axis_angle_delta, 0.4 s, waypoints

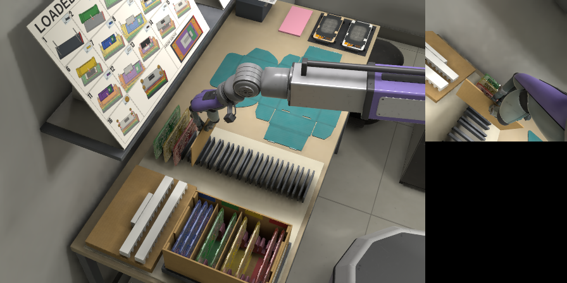R 705 348 160, 1 0 -100, 94 34 1, 0, tips 15 41 121, 23 55 121, 6 54 122, -8 28 68, -17 30 58. Base. Camera 90 1018 1205, 42 -48 -77, -76 -65 0

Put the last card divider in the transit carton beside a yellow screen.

position: -9.2 2.5 5.0; rotation: 0.23 0.18 0.96 0.9; thumb: 0.2 1.0 -0.4; index: 0.0 -0.5 -0.2; middle: 0.0 -0.5 -0.2; ring: 0.0 0.0 -0.5; little: 0.0 0.1 -0.1
base: 0.0 0.0 0.0
